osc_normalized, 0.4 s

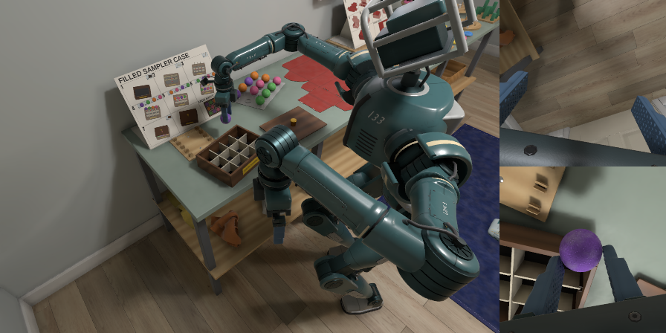R 515 -337 113, 0 1 -100, -28 -96 -1, 42. L 408 274 268, 0 0 -100, 0 100 0, 110. Base. Camera 473 682 842, -2 -70 -71, -100 7 -4

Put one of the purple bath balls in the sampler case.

[0.225, 0.549, -0.006, 0.008, 0.002, 0.255, 0.32, 0.000, 0.000, 0.000, 0.000, 0.000, 0.000, -1.00, 0.000, 0.000, 0.000]
